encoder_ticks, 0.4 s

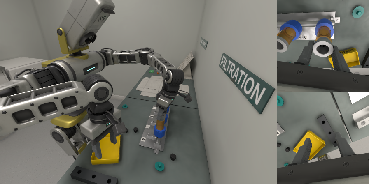R joints 112 72 -102 123 -80 94 65, 351 -290 243, 0 0 -100, -25 -97 0, 55. L joints 97 2 -100 59 -72 92 42, 485 -10 201, -17 4 -99, -25 -97 0, 42. Torso joints 418. Base. Camera 534 -532 594, -27 84 -46, 95 31 1
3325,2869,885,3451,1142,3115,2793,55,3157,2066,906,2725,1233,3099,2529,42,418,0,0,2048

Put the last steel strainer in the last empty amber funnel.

3324,2868,885,3448,1142,3115,2792,55,3127,2063,892,2721,1217,3071,2525,36,418,0,0,2048
